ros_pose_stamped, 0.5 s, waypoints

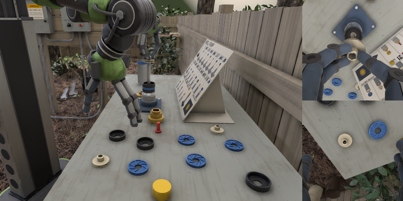R 600 -221 145, 0 0 -100, 100 0 0, 126, tips 0 -75 146, 12 74 147, -12 74 147. L 524 165 222, -3 -1 -100, 49 87 -2, 7, tips 0 15 145, 12 -10 146, -12 -10 146. Base. Camera 887 -604 365, -39 84 -37, 91 42 1
right_pose: {position: {x: 0.6000, y: -0.2210, z: 0.1449}, orientation: {x: -0.707, y: -0.707, z: 0.001, w: 0.001}}
right_gripper: {position: 0.1261}
right_thumb: {thumb_x: 0.0000, thumb_y: -0.0748, thumb_z: 0.1456}
right_index: {index_x: 0.0115, index_y: 0.0736, index_z: 0.1467}
right_middle: {middle_x: -0.0115, middle_y: 0.0736, middle_z: 0.1467}
left_pose: {position: {x: 0.5243, y: 0.1646, z: 0.2220}, orientation: {x: -0.254, y: -0.967, z: 0.008, w: 0.012}}
left_gripper: {position: 0.0074}
left_thumb: {thumb_x: 0.0000, thumb_y: 0.0149, thumb_z: 0.1449}
left_index: {index_x: 0.0115, index_y: -0.0095, index_z: 0.1465}
left_middle: {middle_x: -0.0115, middle_y: -0.0096, middle_z: 0.1462}
base: {forward: 0.0000, left: 0.0000, turn_left: 0.000}

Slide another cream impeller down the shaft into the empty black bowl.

right_pose: {position: {x: 0.6000, y: -0.2211, z: 0.1449}, orientation: {x: -0.707, y: -0.707, z: 0.000, w: 0.000}}
left_pose: {position: {x: 0.5241, y: 0.1642, z: 0.1768}, orientation: {x: -0.254, y: -0.967, z: 0.008, w: 0.012}}
left_gripper: {position: 0.0000}
left_thumb: {thumb_x: 0.0000, thumb_y: 0.0048, thumb_z: 0.1406}
left_index: {index_x: 0.0115, index_y: 0.0014, index_z: 0.1415}
left_middle: {middle_x: -0.0115, middle_y: -0.0014, middle_z: 0.1424}
